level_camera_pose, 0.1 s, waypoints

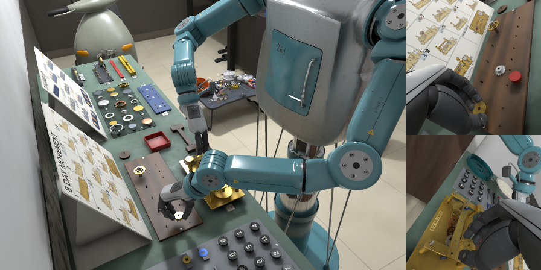R -33 605 770, 1 100 1, 22 0 -98, 17, tips 15 30 124, 24 61 125, 6 62 125. L -92 672 566, 0 100 0, 96 0 -27, 16, tips 16 -32 124, 23 -64 125, 6 -61 125. Base. Camera 717, -2 59 81, 100 4 0
R492651442501600501522500402017t500500500i500500500m500500500 L477668392500600500596500473016t500500500i500500500m500500500 B500500500

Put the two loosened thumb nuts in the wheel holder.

R486651439500600500515500401003t500509497i499497499m500494498 L477671392500600500597500477001t501490497i499506498m501503499 B499500500
